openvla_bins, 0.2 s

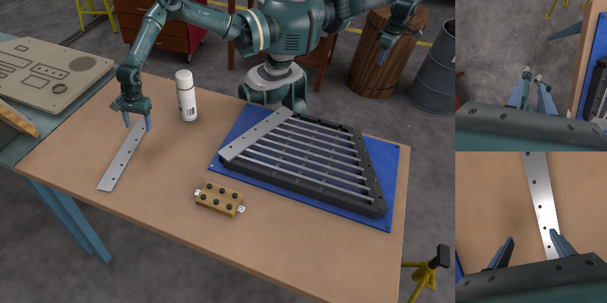R -332 -96 1183, -3 75 66, -97 -19 18, 72. L 621 -373 1288, 0 65 76, -64 58 -50, 28. Base. Camera 936, 0 -66 -75

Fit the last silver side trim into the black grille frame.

101 137 141 125 125 126 168 128 128 128 128 128 128 65 128 128 128
